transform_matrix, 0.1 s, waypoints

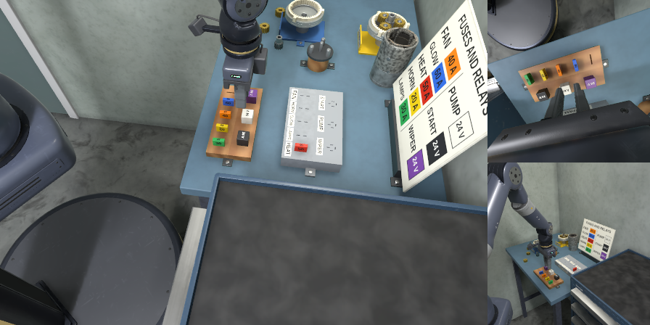R 459 -229 72, 0 0 -100, 85 53 0, 22. Base. Camera 86 -571 605, 40 37 -84, 66 -75 -1
matrix: -0.535 0.845 -0.003 0.459 0.845 0.535 0.002 -0.229 0.004 -0.002 -1.000 0.072; gripper: 0.022
base: 0.000 0.000 0.000

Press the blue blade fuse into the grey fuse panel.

matrix: -0.533 0.846 -0.002 0.460 0.846 0.533 0.004 -0.196 0.004 0.000 -1.000 0.069
